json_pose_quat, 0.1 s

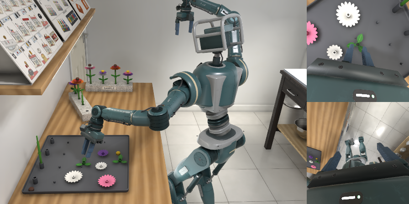R 395 -132 485, 0 0 -100, 0 -100 0, 110. L 181 710 61, -5 43 -90, 100 10 -1, 26. Base. Camera -841 1236 899, 66 -61 -45, -66 -75 4
{"right": {"position": [0.395, -0.132, 0.485], "rotation": [0.001, -1.000, 0.001, 0.000], "gripper": 0.110}, "left": {"position": [0.181, 0.710, 0.061], "rotation": [0.168, -0.656, -0.721, -0.148], "gripper": 0.026}, "base": [0.000, 0.000, 0.000]}

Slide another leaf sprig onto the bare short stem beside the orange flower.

{"left": {"position": [0.180, 0.725, 0.040], "rotation": [0.168, -0.656, -0.721, -0.149]}}
